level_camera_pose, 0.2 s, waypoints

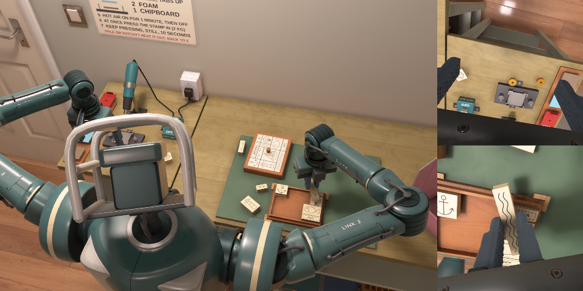R 208 1102 764, 0 100 1, 98 -1 18, 16. L -392 945 831, 0 100 0, -96 0 27, 110. Base. Camera 1183, -5 77 64, 100 6 0
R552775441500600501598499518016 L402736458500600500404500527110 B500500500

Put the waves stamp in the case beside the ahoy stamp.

R545776435500600500584500555010
